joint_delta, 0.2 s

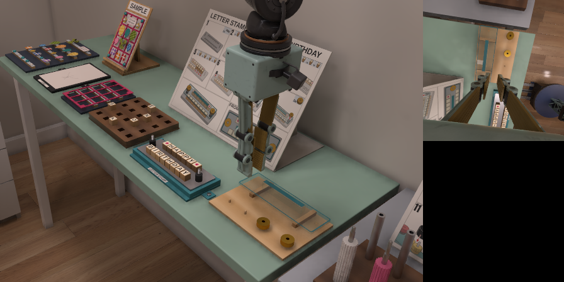R joints 27 55 79 0 47 63, 852 -419 103, -1 1 -100, -100 1 1, 24. Torso joints 146. Camera 269 -940 615, 57 64 -52, 76 -65 4

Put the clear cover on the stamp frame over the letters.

R516532424497535486500
